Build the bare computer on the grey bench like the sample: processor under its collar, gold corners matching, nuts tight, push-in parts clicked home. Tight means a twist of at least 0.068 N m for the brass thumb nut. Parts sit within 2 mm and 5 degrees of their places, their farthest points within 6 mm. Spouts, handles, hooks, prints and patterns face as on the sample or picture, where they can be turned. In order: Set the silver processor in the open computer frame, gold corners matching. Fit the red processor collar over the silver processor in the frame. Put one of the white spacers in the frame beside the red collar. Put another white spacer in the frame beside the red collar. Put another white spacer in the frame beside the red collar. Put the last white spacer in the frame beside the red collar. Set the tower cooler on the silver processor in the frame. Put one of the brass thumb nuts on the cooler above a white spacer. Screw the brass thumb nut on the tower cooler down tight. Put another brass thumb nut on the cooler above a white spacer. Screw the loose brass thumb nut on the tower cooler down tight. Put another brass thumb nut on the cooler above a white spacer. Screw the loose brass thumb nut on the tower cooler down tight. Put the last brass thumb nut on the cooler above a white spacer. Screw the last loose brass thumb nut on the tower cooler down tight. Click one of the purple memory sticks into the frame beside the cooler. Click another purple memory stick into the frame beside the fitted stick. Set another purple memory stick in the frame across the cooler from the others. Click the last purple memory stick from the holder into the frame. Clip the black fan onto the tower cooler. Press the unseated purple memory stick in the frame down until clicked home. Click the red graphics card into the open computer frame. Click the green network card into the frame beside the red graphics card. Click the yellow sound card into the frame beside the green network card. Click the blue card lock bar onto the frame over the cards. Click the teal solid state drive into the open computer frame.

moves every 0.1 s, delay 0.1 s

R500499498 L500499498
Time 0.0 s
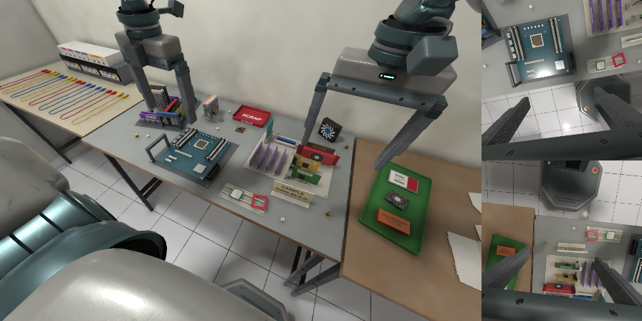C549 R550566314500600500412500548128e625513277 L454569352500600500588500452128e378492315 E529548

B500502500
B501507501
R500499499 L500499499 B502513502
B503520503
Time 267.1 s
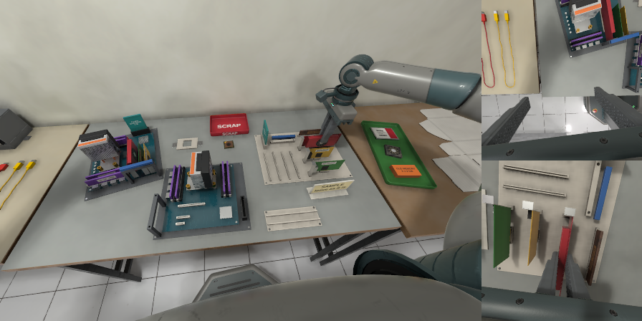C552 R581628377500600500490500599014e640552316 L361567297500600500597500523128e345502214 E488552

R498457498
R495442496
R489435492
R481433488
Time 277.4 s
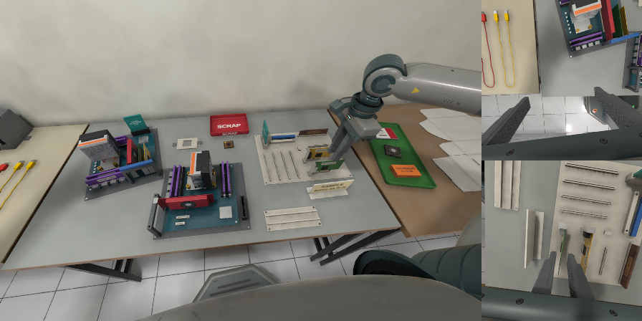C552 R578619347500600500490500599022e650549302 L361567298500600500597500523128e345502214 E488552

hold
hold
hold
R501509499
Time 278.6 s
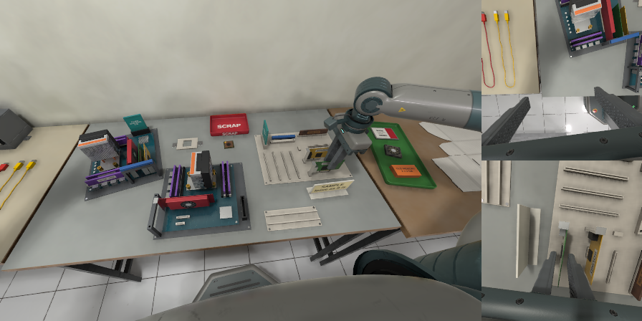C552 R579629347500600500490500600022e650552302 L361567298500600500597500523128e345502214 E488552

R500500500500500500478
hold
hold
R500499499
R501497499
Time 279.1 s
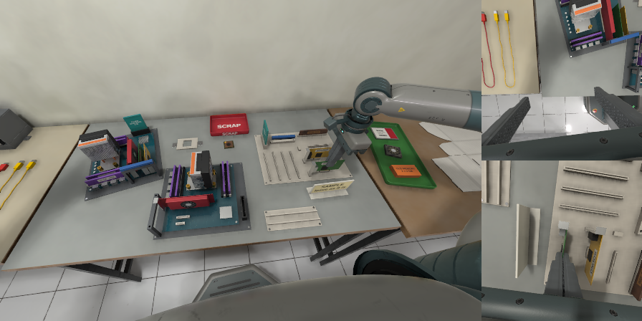C552 R579629347500600500490500600000e650552302 L361567298500600500597500523128e345502214 E488552

R501484499e501493500
R501468499e500488498
R500449499e500483499
R497440498e499481501
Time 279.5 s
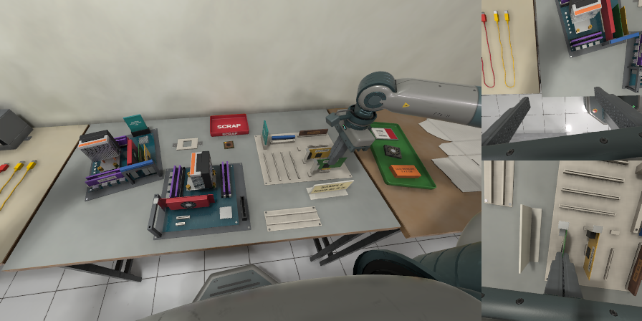C552 R579621347500600500490500600000e650549301 L361568298500600500597500523128e345502214 E488552

R482446493
R465460486
R448477480
R439489477
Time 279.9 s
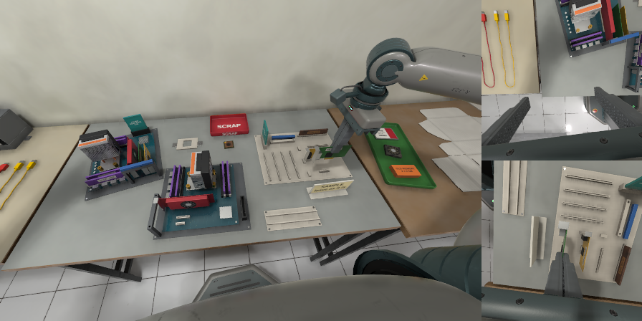C552 R570607344500600501490499600000e646543307 L361567298500600500597500523128e345502214 E488552

R434496475
R432499473e454488552
R432499473e448485552
R432499473
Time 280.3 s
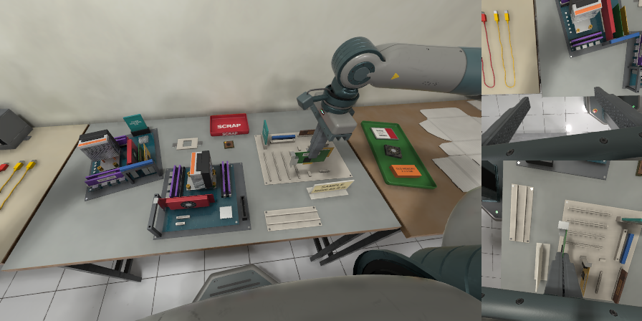C552 R549606336501600501490499600000e632540324 L361567297500600500597500523128e345502214 E488552

R432499473
R432500473
R432500474e426492544
R432499474e423491539
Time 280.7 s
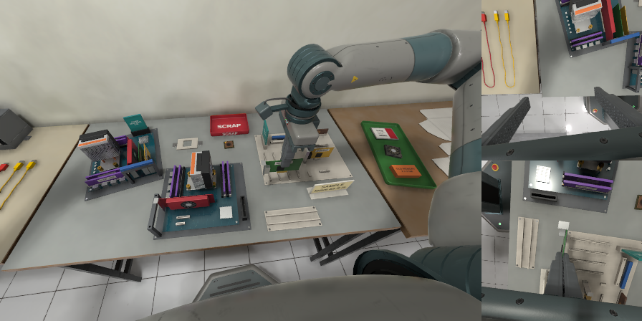C552 R527606328501600501490500600000e610536340 L361568297500600500597500523128e345502214 E488552

R433499474e420491533
R433499473e417490527
R433499473
R433499474
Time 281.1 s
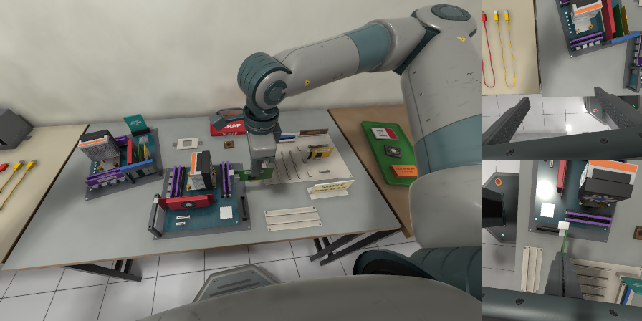C552 R505606320501600501490500600000e583532350 L361568297500600500597500523128e346502214 E488552

R433499474
R433500474
R433500473e421498501
R433500473e423497496
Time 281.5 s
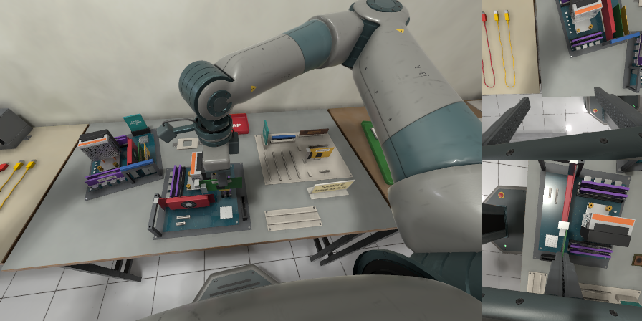C552 R483606312501600500490500600000e556531353 L361567297500600500597500523128e346502214 E488552

R433500474e424498491
R435505475e428502488
R447520479
R463537485
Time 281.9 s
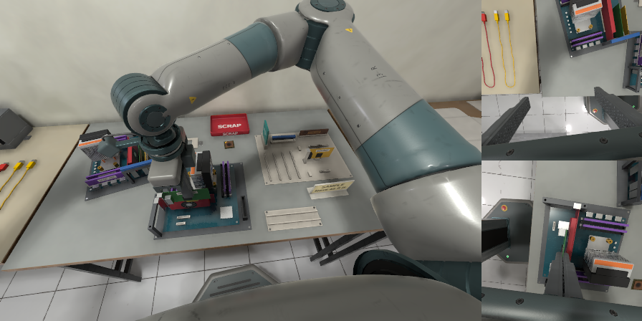C552 R462608304501600500490500600000e532531349 L361568297500600500597500523128e346502214 E488552

R480546491
R492545496
R498532498
hold
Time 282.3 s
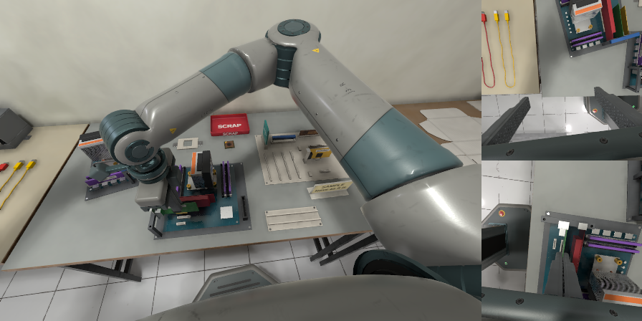C552 R457622302501600500490500600000e525541349 L362567297500600500597500523128e346502214 E488552

R501506499500500501500
R501501499
hold
hold
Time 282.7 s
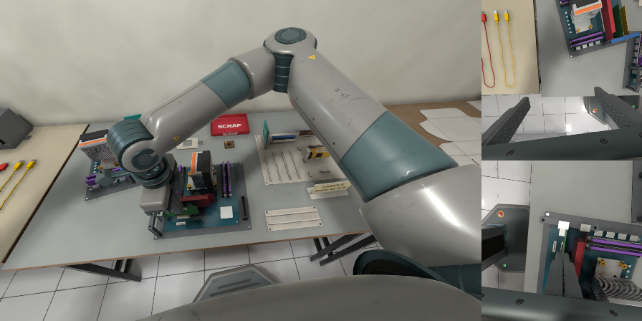C552 R456624302500600500490500600000e525542349 L362568297500600500597500523128e346502214 E488552

R501501500
R501504500
R501505500
R501505500
R501504499
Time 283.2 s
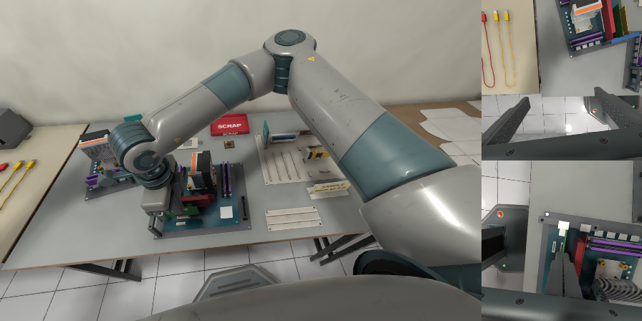C552 R456625302500600500490500600000e525543349 L361568297500600500597500523128e346502214 E488552

R501505499
R501507499
R501510499
R501514499
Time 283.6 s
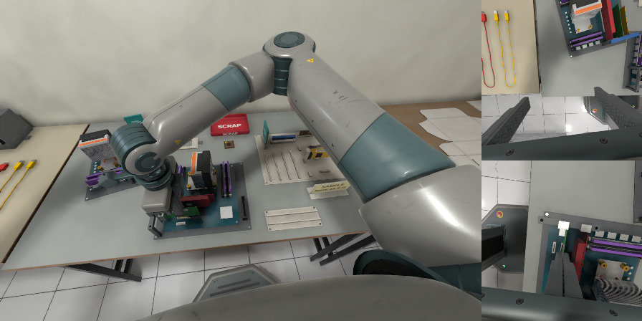C552 R456626302500600500490500600000e525544349 L361568298500600500597500523128e346502214 E488552

R502516499
hold
hold
R502507500
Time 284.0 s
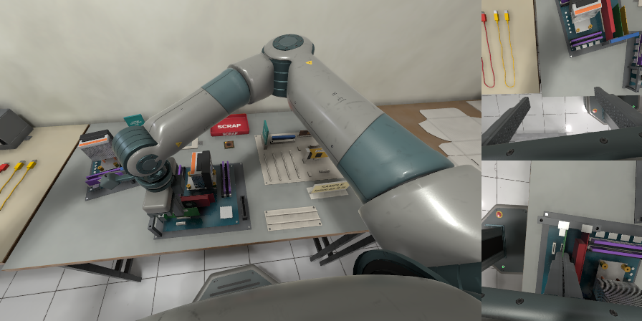C552 R456627303500600500490500600000e525545350 L361568298500600500597500523128e346502215 E488552

R502502500
R502501500
hold
hold
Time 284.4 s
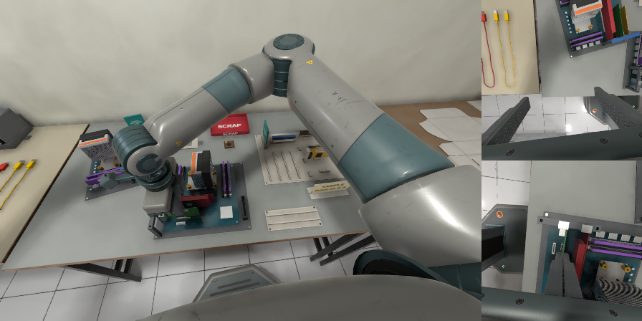C552 R456627302500600500490500600000e526545349 L361568298500600500597500523128e346502214 E488552

hold
hold
hold
R502501499500500500512
hold
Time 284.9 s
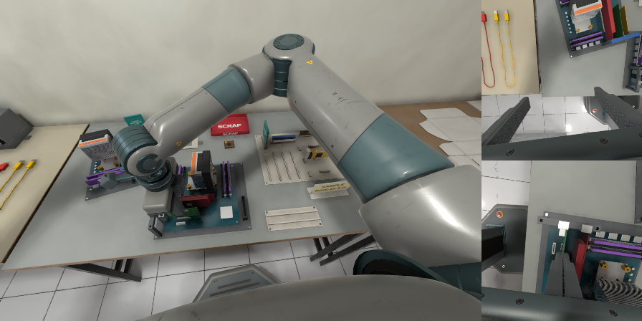C552 R457627302500600500490500600013e526545349 L362567298500600500597500523128e346502214 E488552

hold
hold
R501491499
R501477499
R504461501
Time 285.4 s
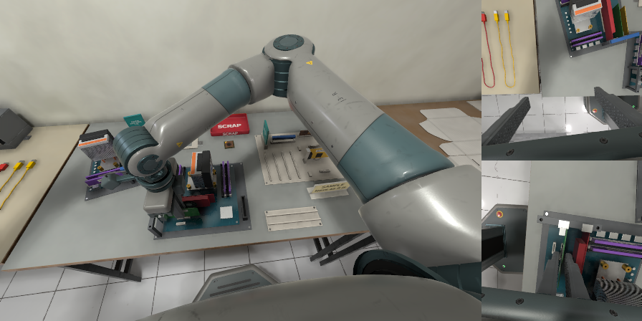C552 R457626302500600500490500600012e526544349 L361567297500600500597500523128e346502214 E488552

R509449504
R522452511
R540467519
R555484526500500500508e563488511
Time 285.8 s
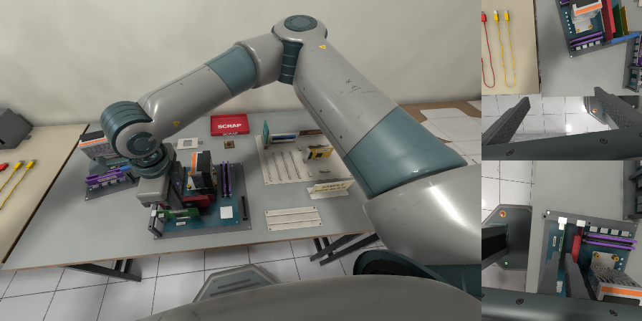C552 R460612304500600500490500600012e534534350 L362568297500600500597500523128e346502214 E488552

R563494530
R565498532
R566499531
R566499531
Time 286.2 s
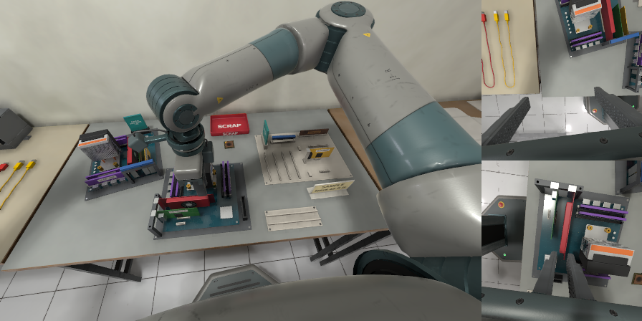C552 R479609314499600500490500600020e558533353 L361567297500600500597500523128e346502214 E488552

R566500531
R566500532e579504488
R567500532
R567499532
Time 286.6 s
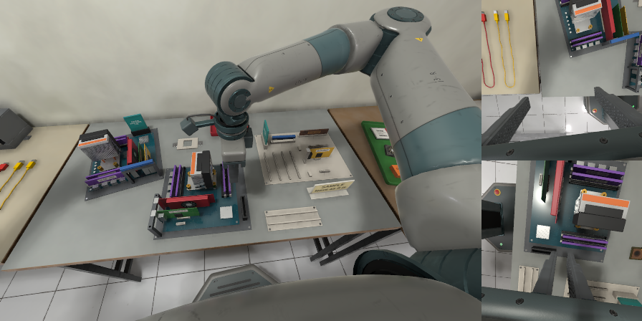C552 R500609324499600500490500600020e584535350 L361567297500600500597500523128e346502214 E488552

R567499531
R566499532
R566500532e567507467
R566500532e563506464
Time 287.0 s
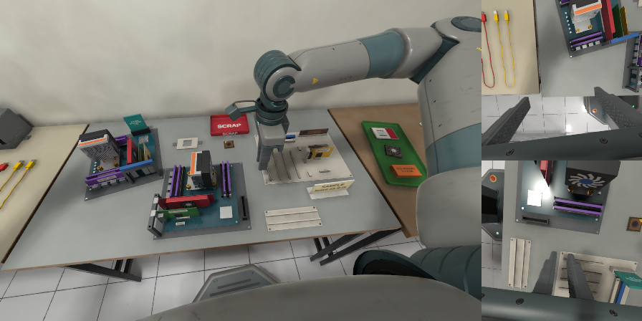C552 R521609335499600500490500599020e609538341 L361567297500600500597500523128e345502214 E488552

R566500532e559506462
R566499532e556506460
R566499532
R567500531
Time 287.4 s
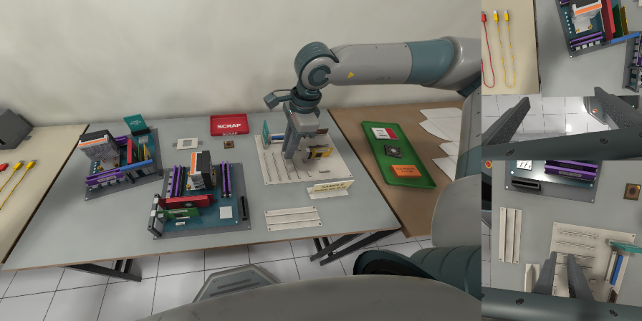C552 R542610345499600499490500599020e628540328 L361567297500600500597500523128e345502214 E488552

R567501531
R565505531
R563511530
R553521526
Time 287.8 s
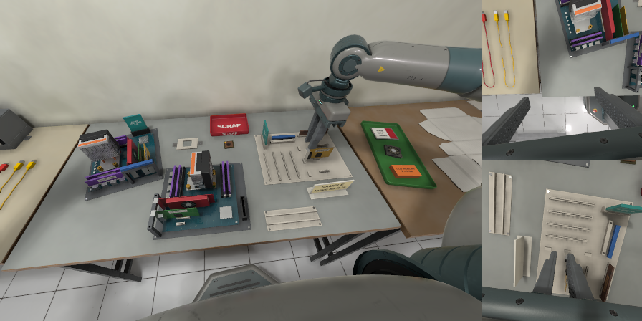C552 R563610356499600499490500599020e640544316 L361567297500600500597500523128e345502214 E488552

R539529518501500499500e512511485
R523529510e507509492
R511519505e504505496
hold
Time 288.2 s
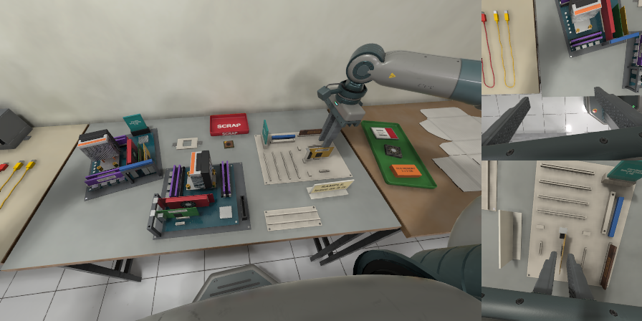C552 R575619362500600499490501599020e643547312 L361567297500600500597500523128e345502214 E488552

hold
hold
hold
R501509498
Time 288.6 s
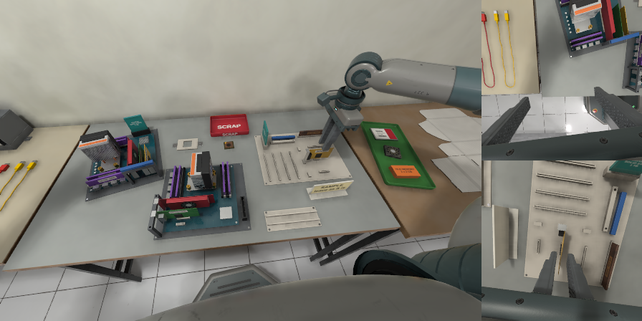C552 R575621362500600500490500599020e644548312 L361568297500600500597500523128e345502214 E488552

R501518498
R501523498
R500521499
R500514499
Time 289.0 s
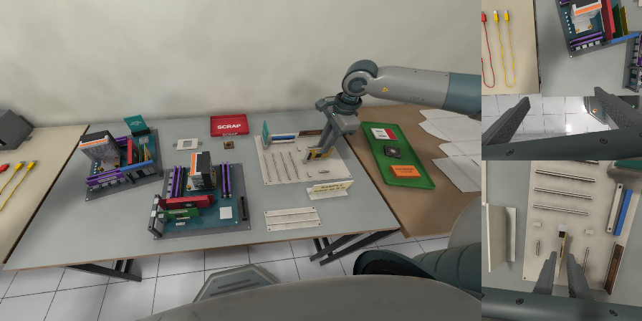C552 R576627362500600500490500600020e644550312 L361568297500600500597500523128e345502214 E488552

R500508499
R500504499
hold
hold
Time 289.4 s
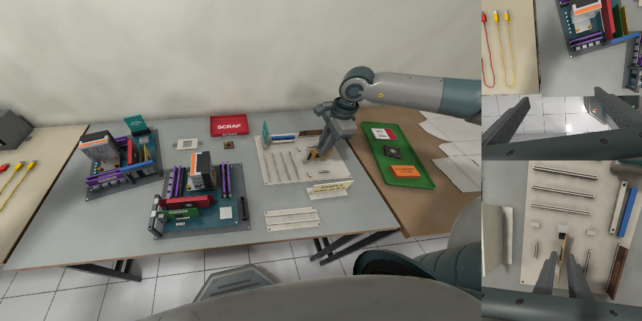C552 R576630362500600500490500600020e644551312 L361568297500600500597500523128e345502214 E488552

R500499499500500500480
hold
hold
hold
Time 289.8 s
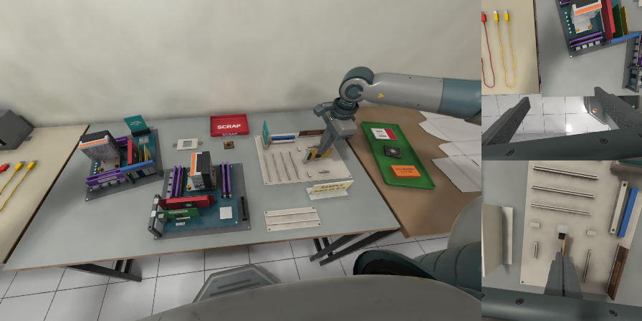C552 R575630362500600500490500600000e643551312 L361568297500600500597500523128e345502214 E488552

R501497499
R501485499
R500469499
R497452497
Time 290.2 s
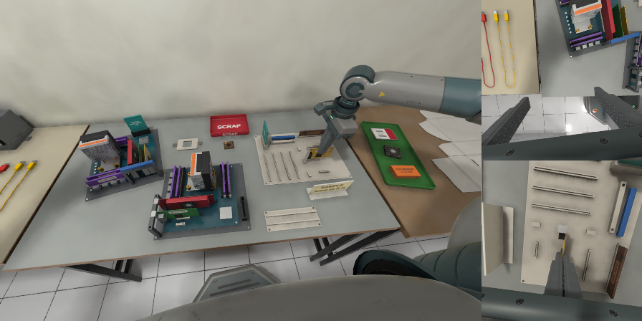C552 R576626362500600500490500600000e644550311 L361568297500600500597500523128e345502214 E488552

R491442494e497480503
R478444487e492477509
R464452480
R451466473
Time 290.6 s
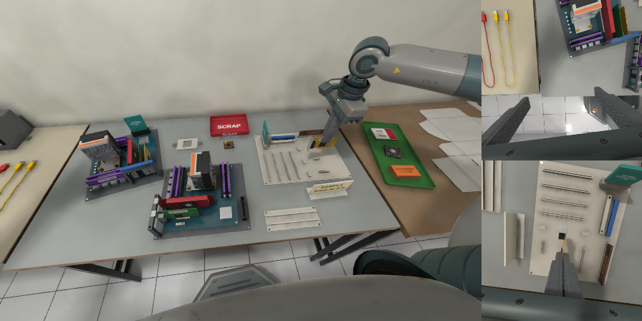C552 R570609359500600500490500600000e642543313 L361568297500600500597500523128e345502214 E488552

R444479469
R440489466e467488534
R439495465e462488536
R438498465e456487538
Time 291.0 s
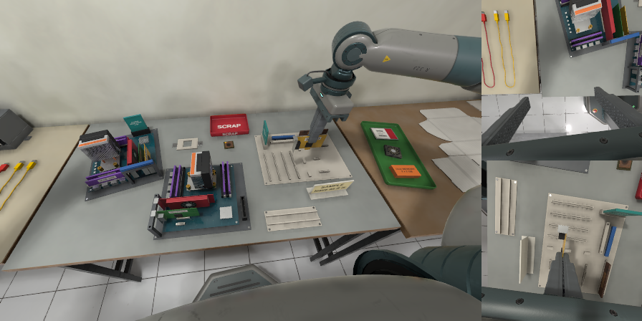C552 R551603349500600500490500600000e632538324 L361568297500600500597500523128e345502214 E488552

R438499465e450488539
R438500465e447488538
R438500464
R438499464
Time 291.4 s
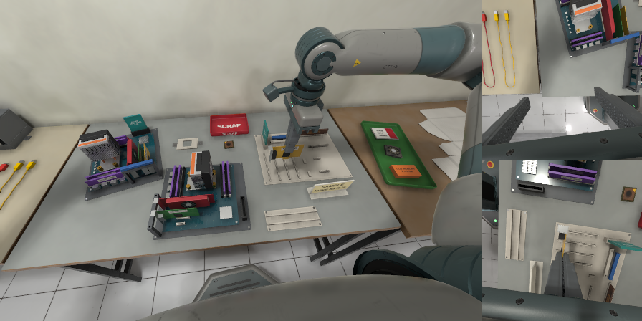C552 R531603338501600500490500600000e616534336 L361567297500600500597500523128e345502214 E488552

R438499464
R438499465e429491531
R438500465e426491527
R438500465e424489522
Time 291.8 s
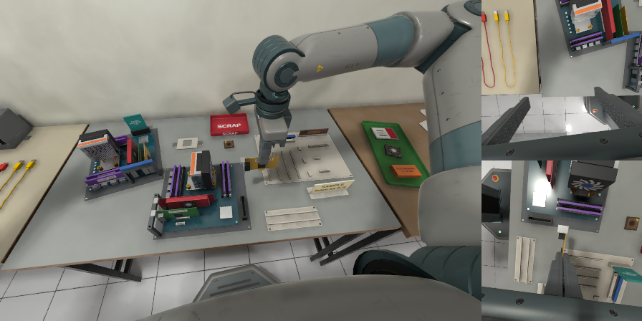C552 R511603327501600500490500600000e593530347 L361567297500600500597500523128e346502214 E488552

R439500465
R439499465
R438499465
R438499465
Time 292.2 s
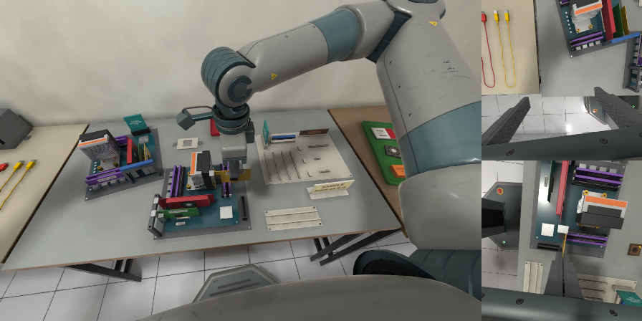C552 R491603316501600500490500600000e567527351 L361567297500600500597500523128e346502214 E488552

R438499465e421495498
R439499465e423495493
R439500465e425496489
R440504466e429501487
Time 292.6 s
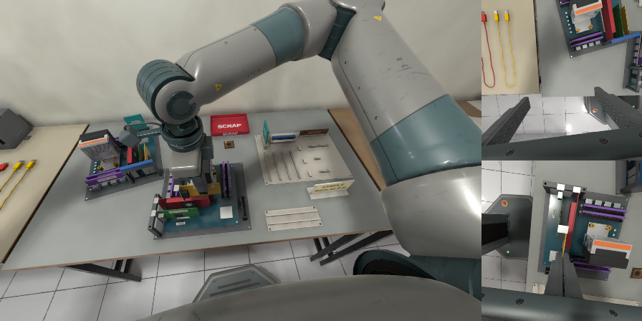C552 R471603305501600500490500600000e541525350 L361567297500600500597500523128e346502214 E488552

R445511468e435507486
R461528477e451519490
R479545486e470531497
R493552494e485536502
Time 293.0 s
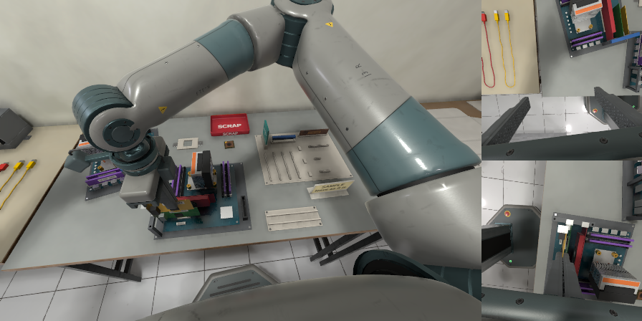C552 R456610298501600500490500600000e524530347 L362568298500600500597500523128e346502214 E488552

R499548498e492534503
R501532499e496522502
R501517499
hold
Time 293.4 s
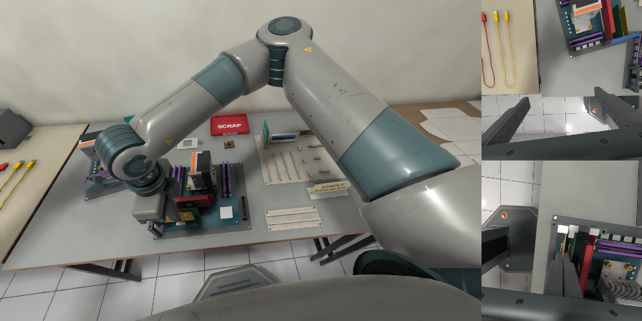C552 R456623297500600500490500600000e521538347 L362568297500600500597500523128e346502214 E488552

hold
hold
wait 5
R502501500
R501504500
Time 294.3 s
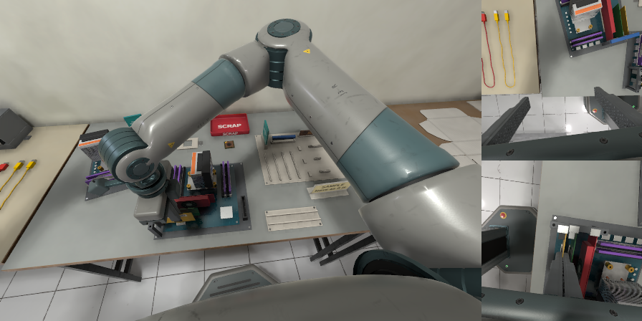C552 R456624297500600500490500600000e522538347 L362568297500600500597500523128e346502214 E488552

R501505499
R501505499
R501504499
R501505499
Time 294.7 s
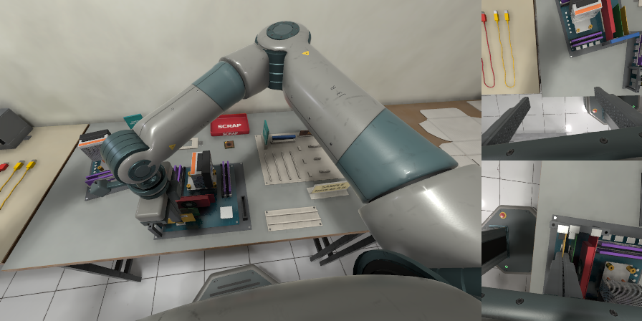C552 R456625297500600500490500600000e521540347 L362568297500600500597500523128e346502214 E488552

R501508499
R502512499
R502514500
R502518499
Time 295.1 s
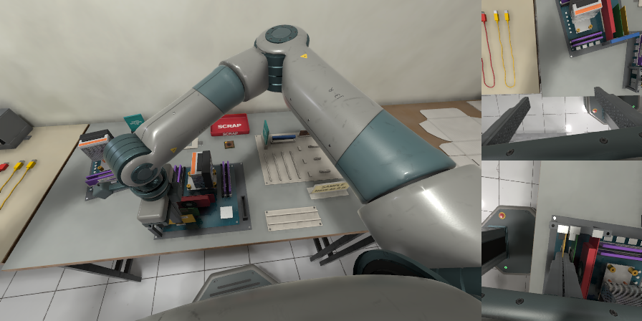C552 R455627297500600500490500600000e521541347 L362568297500600500597500523128e346502214 E488552

hold
hold
R502510499
R503503499
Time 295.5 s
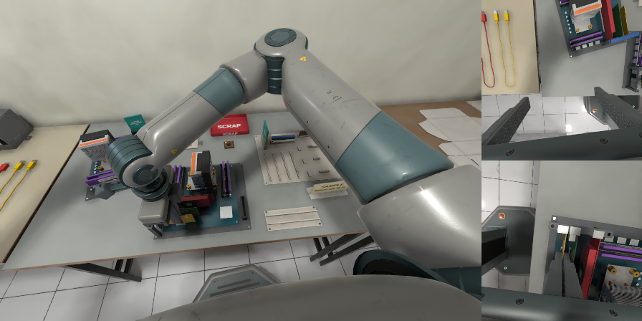C552 R455629297499600500490500600001e521542348 L361568298500600500597500523128e346502215 E488552

R503501499500500500500
hold
R502500499
hold
